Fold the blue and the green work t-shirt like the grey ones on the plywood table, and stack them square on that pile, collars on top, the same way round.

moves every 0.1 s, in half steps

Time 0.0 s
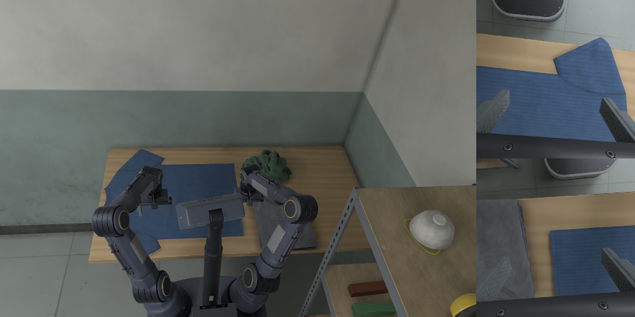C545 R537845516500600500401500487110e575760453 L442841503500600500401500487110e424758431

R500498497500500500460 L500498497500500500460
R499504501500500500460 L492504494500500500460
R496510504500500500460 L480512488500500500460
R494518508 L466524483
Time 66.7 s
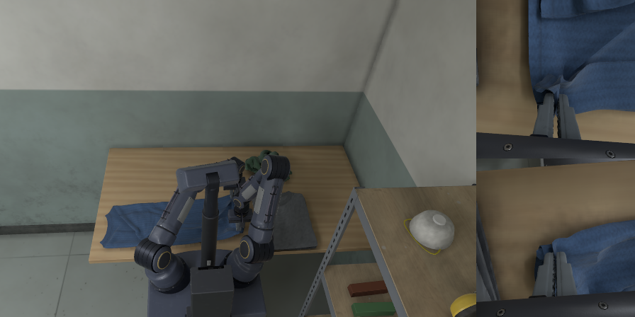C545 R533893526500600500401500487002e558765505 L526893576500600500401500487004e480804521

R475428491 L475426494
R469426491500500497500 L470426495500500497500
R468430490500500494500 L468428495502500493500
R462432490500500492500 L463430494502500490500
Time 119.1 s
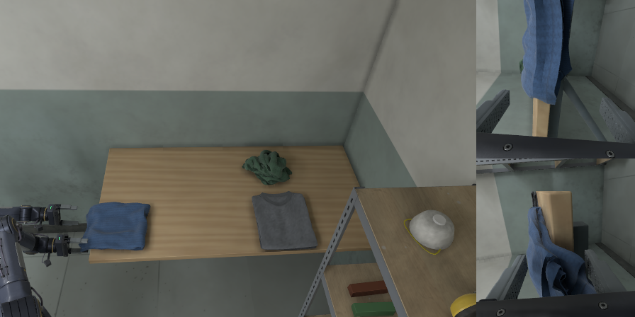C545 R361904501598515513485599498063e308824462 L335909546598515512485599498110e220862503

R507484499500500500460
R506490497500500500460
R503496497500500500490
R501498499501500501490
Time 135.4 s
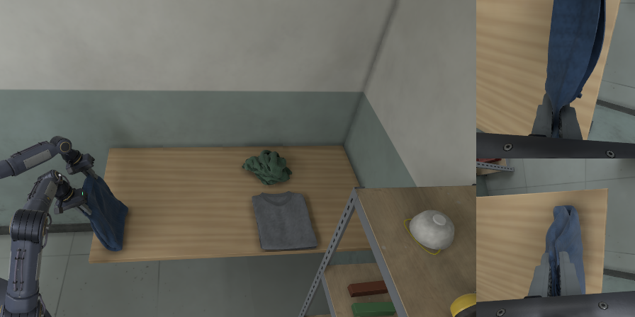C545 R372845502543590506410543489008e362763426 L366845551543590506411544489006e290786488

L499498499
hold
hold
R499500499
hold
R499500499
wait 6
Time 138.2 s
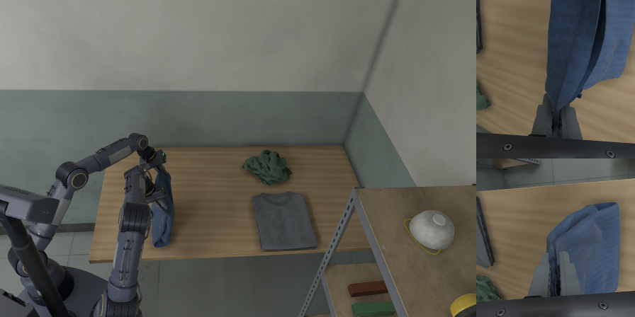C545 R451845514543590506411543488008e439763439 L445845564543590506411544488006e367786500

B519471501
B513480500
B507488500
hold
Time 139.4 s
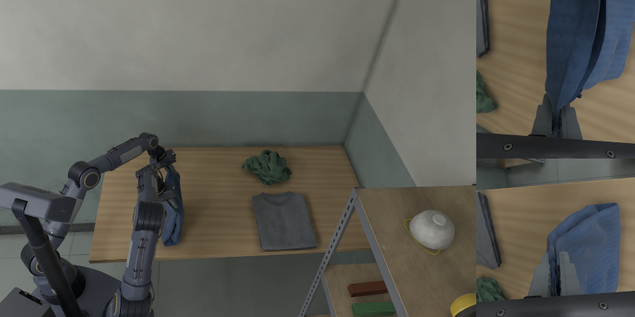C545 R460845516543590506411543488008e450763440 L454845566543590506411544488006e378786501

hold
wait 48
R502484493 L502486493
R504470487500500503500 L503470489500500503500
R507454482500498503500 L505452482500498503500
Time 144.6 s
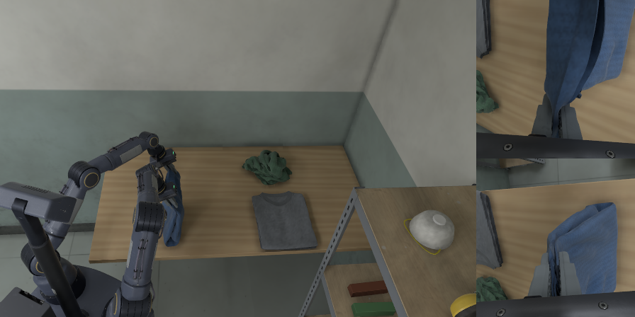C545 R460843515543590506411543488008e451762438 L454843565543590506411544488006e379785501

R512446478499498504500 L506446475500498506500
R517440472498496507500 L506440466498496507500
R523438466497494508500 L506438460498492510500
R529442461497488508500 L503442455498488510500
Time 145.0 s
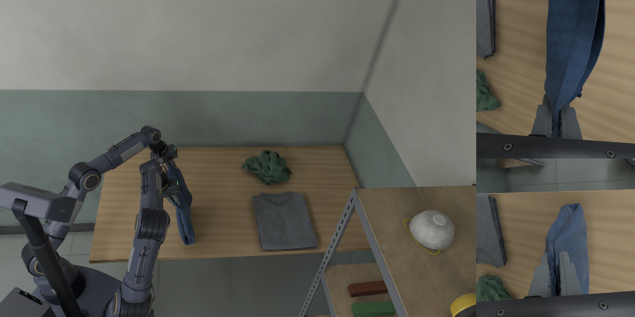C545 R464830509538592507409538484008e455759429 L456830558538592507409539484006e381782496

R535448458497484508500 L502448451498484510500
R535454458497480511500 L501456449497480511500
R536460459497478511500 L501460449497478511500
R537468461497476511500 L499466450497476511500
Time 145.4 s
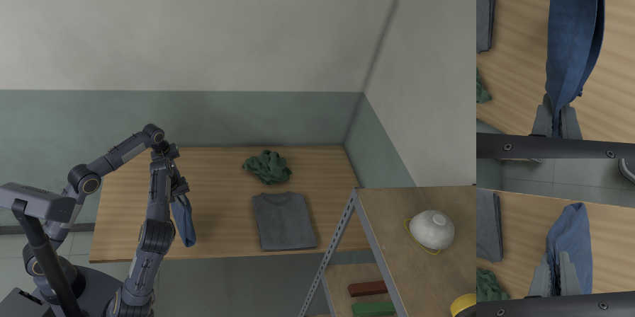C545 R472820501530595510410531471008e460758417 L456820548530595510410531471006e384777488

R536474465496476510500 L499474450496476510500
R536476465496476510500 L499478448496476510500
R533480465496476510500 L498482449496478510500
R533484465493476510500 L498482446493478510500
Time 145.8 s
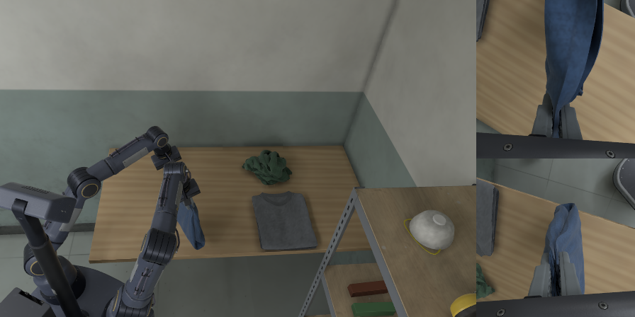C545 R480815493521597511414523454008e463757408 L457815538520597511414523455006e386774481

R534486467493478510500 L499486445493476510500
R533488468493478510500 L501488446494476508500
R533488468494476508500 L499490445494478508500
R532490469493476507500 L498490446494476508500
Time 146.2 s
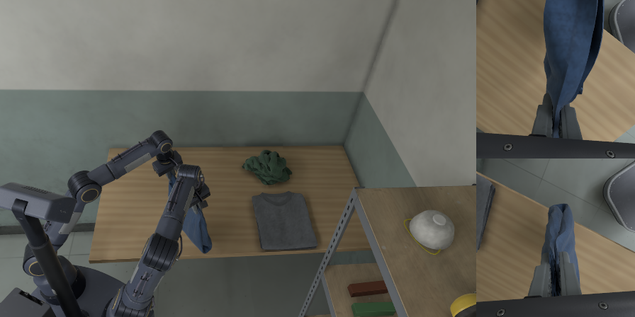C545 R488813487512599509422515439008e465758404 L457813526512599510422515439006e388772475

R530492474493476507500 L498492446493476507500
R530496476493476507500 L499496445493476507500
R529498478493474507500 L501498446493476507500
R526498478494476506500 L499498448493476507500
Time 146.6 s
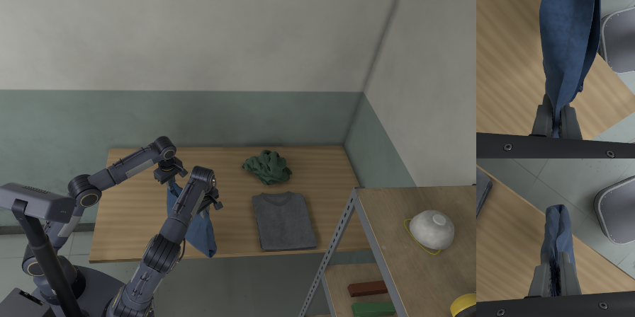C545 R494812482506600506432509428008e466758404 L458812516506600507432509427006e390771470

R526498481493476504500 L499498448491476506500
R524498482493476504500 L498498449493476504500
R523498483493474504500 L499498448494476503500
R523498483494474503500 L501498446494476503500
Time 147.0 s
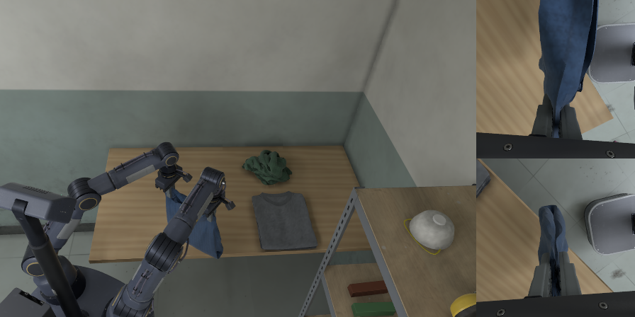C545 R501812478501600501448502415008e467759406 L458812504501600502448502415006e391770465

R523498483496474501500 L502498445496474501500
R523498483497474500500 L504498443497474500500
R521498482499474499500 L505498442499474501500
R520496483500474500500 L505498442499474501500
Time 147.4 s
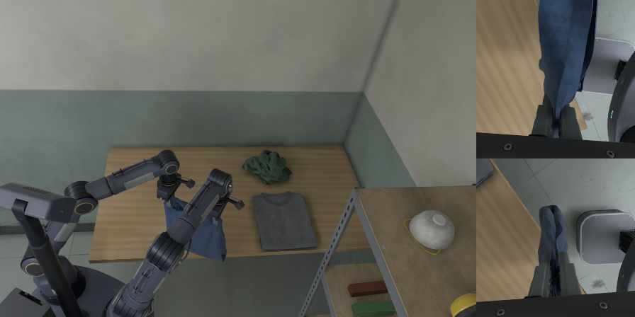C545 R506812474500600499465499406008e468759406 L460812492500600500465500406006e390768459

R520496483500474500500 L506498441499474501500
R517498486500476500500 L505498445500476500500
R514498486500480500500 L505500453501480499500
R510498490501482499500 L505498462501484499500
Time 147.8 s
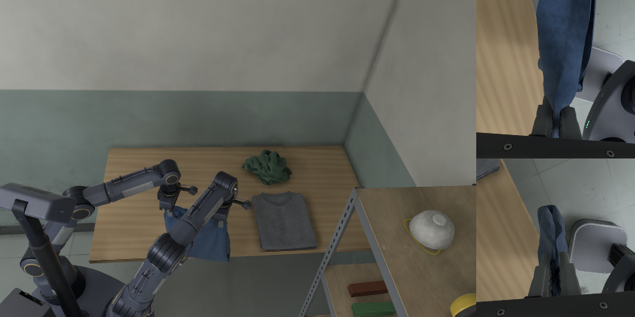C545 R511812471500600499482499402008e469759406 L462812481499600500482500402006e390767453

R506498492501486499500 L502498470501488499500
R501498496 L500498483500492500500
hold
hold
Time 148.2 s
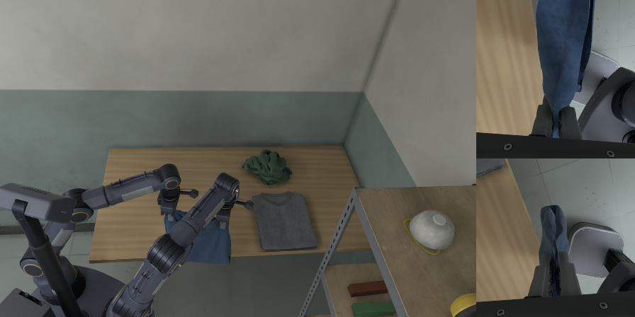C545 R512812471500600500487500401008e469759405 L463812477499600500488500401006e390766451

hold
hold
hold
R496496499500498500500 L496498499
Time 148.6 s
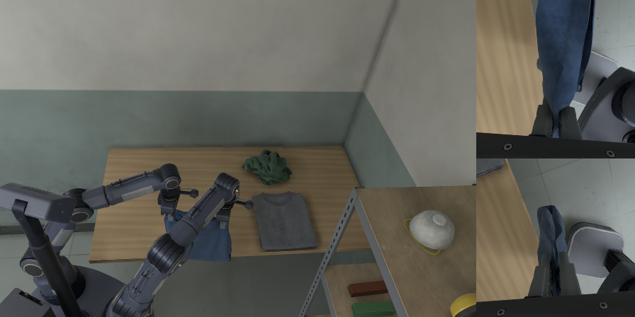C545 R512812471500600500487500401008e469759405 L463812477499600500488500401006e390766451

L494498500
hold
hold
hold
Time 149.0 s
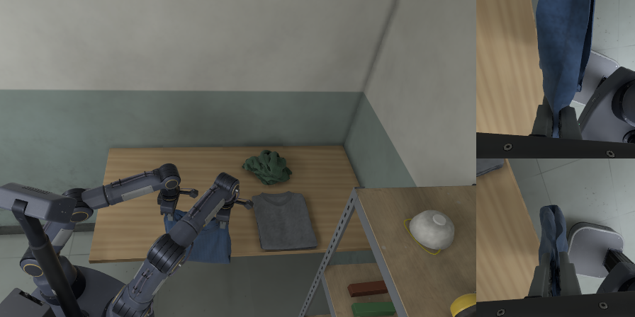C545 R512812471500600500488500401008e469759405 L462812477499600500488500401006e390766451

hold
hold
hold
hold
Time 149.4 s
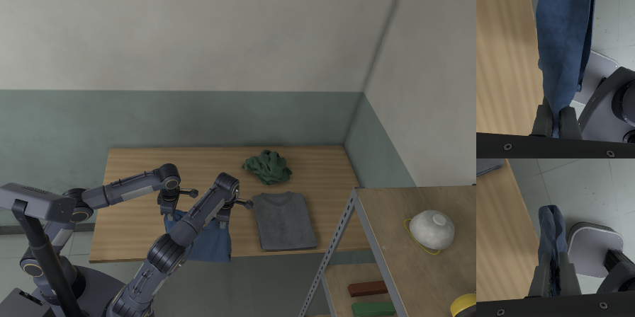C545 R512812471500600500488500401008e469759405 L462812477499600500488500401006e390766451

B502497501
B506491504
L499498499 B512482508
B518473513
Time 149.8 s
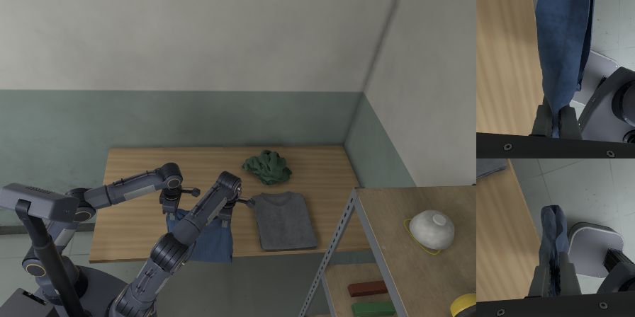C545 R515812473500600500489500401008e474759407 L465812478500600500489500401006e394766452

B523465516
B527458519
B531454521
B535448524
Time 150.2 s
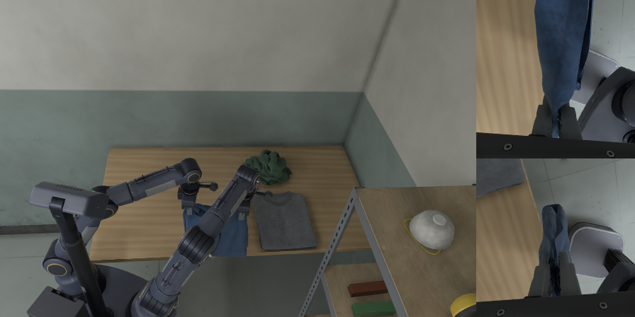C545 R532812483500600500494500400008e493759415 L482812486499600500494500400006e411766455

B537445526
B538443526
B539443526
B538443526
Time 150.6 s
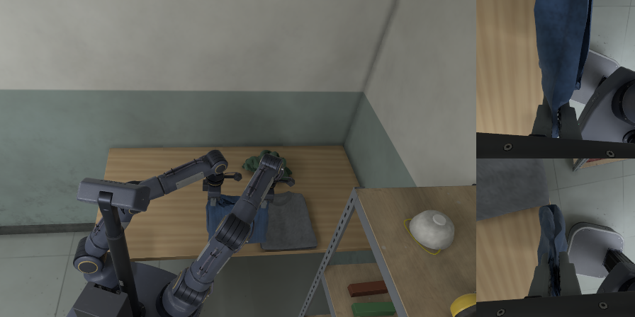C545 R554812500500600500502500400008e521759429 L504812499499600500502500400006e436766463

B537445526
B534449524
B531453522
B526461518
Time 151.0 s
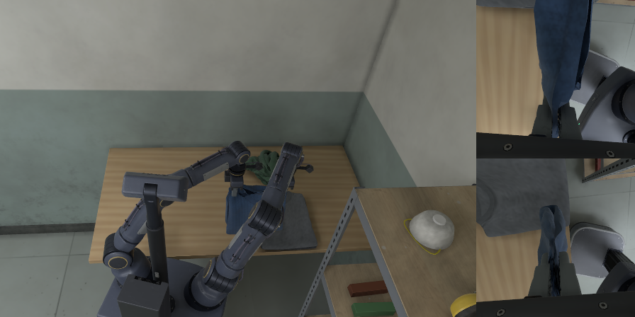C545 R574812517500600500509500400008e546759444 L524812513499600500509500400006e458766471

L493498496501500499500 B522467515
B517474512
B511482508
B505492503
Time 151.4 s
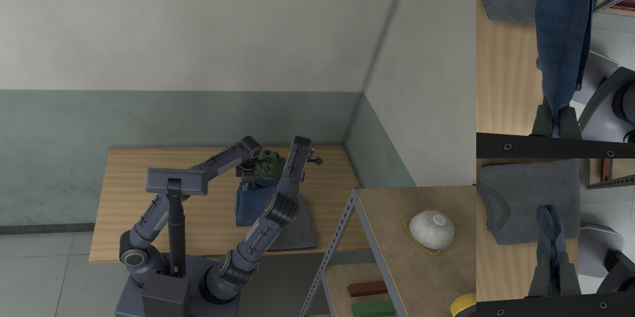C545 R584812526500600500513500401008e558759452 L534812520500600500513500401006e469766476

hold
hold
L499498499
hold
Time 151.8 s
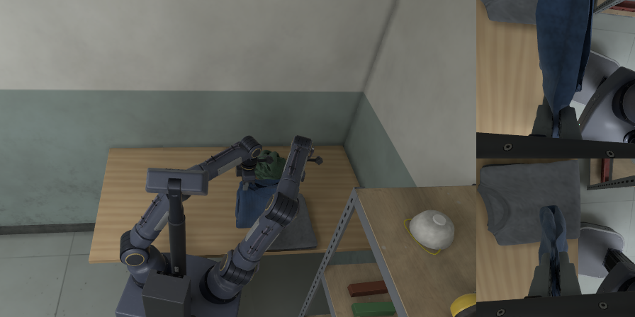C545 R583812526500600500513500401008e558759452 L534812520500600500513500401006e470766476

hold
hold
hold
hold
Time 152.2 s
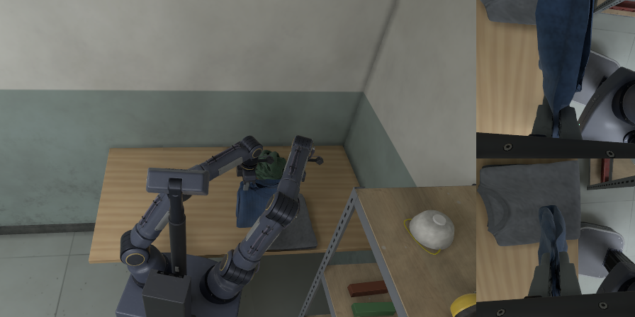C545 R584812526500600500513500401008e558759452 L534812520500600500513500401006e470766476

hold
hold
hold
hold
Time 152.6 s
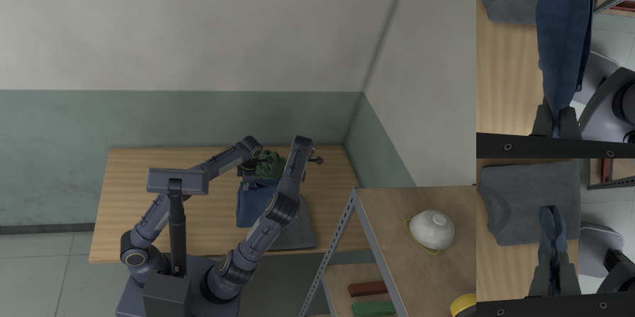C545 R584812526500600500513500401008e558759452 L534812520500600500513500401006e470766476

hold
hold
hold
B502493500
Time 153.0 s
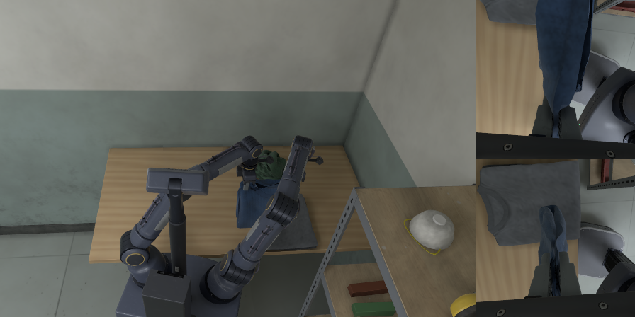C545 R584812526500600500513500401008e558759452 L534812520500600500513500401006e470766476

B507480499
B512468499
L508502500 B513466498
B509474499
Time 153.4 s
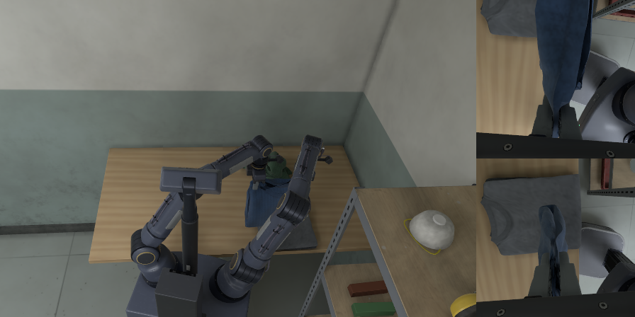C545 R596812528500600500513500401008e570759454 L547813522500600500513500401006e482766478

R493496496 B504488500
hold
hold
hold
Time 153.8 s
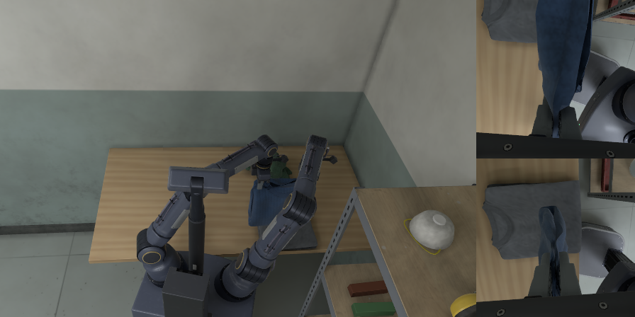C545 R598812528500600500513500401008e573759454 L548812522500600500513500401006e484766479

hold
hold
hold
hold
